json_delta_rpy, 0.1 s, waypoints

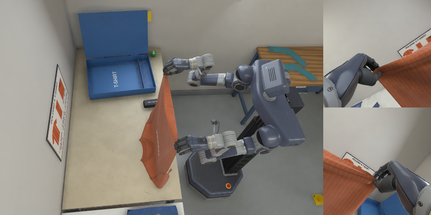R 562 -209 1358, 66 0 -75, 75 1 66, 0, tips 17 45 122, 21 62 126, 3 60 126, -12 53 122, -28 55 109. L 558 240 1357, 66 0 -75, -75 -1 -66, 0, tips 17 -45 121, 22 -61 125, 4 -59 125, -12 -55 122, -28 -57 110. Base. Camera 799 702 2462, -14 -52 -84, -99 11 10

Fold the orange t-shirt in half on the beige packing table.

{"right": {"position": {"x": -0.3, "y": 0.3, "z": 3.1}, "rotation": {"roll": -0.1, "pitch": 0.1, "yaw": 0.0}, "thumb": {"thumb_x": 1.6, "thumb_y": 22.1, "thumb_z": -11.5}, "index": {"index_x": -1.5, "index_y": -20.0, "index_z": -7.9}, "middle": {"middle_x": 1.2, "middle_y": -9.2, "middle_z": -4.4}, "ring": {"ring_x": 0.0, "ring_y": 0.4, "ring_z": 0.0}, "little": {"little_x": 0.1, "little_y": 0.9, "little_z": 0.0}}, "left": {"position": {"x": 0.6, "y": 0.4, "z": 4.5}, "rotation": {"roll": 0.0, "pitch": 0.2, "yaw": 0.0}, "thumb": {"thumb_x": 1.3, "thumb_y": -18.1, "thumb_z": -9.1}, "index": {"index_x": -1.9, "index_y": 18.1, "index_z": -6.9}, "middle": {"middle_x": 0.1, "middle_y": 7.4, "middle_z": -3.4}, "ring": {"ring_x": 0.0, "ring_y": -0.9, "ring_z": 0.0}, "little": {"little_x": 0.1, "little_y": -0.4, "little_z": 0.0}}, "base": {"forward": 0.4, "left": 0.5, "turn_left": -0.1}}
